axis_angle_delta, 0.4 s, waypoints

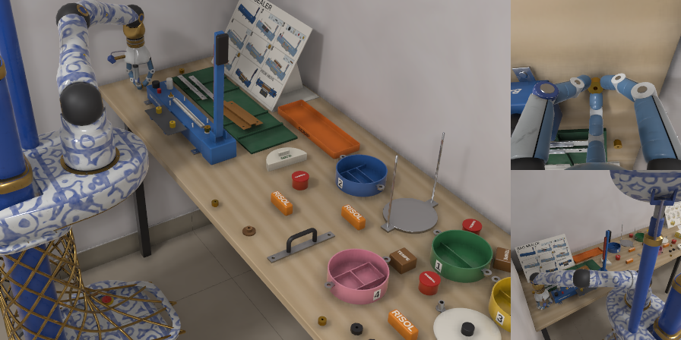R 412 489 25, 1 0 -100, 56 83 1, 14, tips 0 -16 147, 13 8 146, -12 8 146. Base. Camera -397 -1643 1245, 42 70 -58, 86 -51 0

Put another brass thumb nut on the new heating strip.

position: 0.1 -1.1 9.4; rotation: -0.02 0.01 1.00 20.6; gripper: 0.0; thumb: 0.0 0.9 -0.4; index: -1.0 -0.7 -0.6; middle: 0.9 -0.6 -0.5
base: 0.0 0.0 0.0
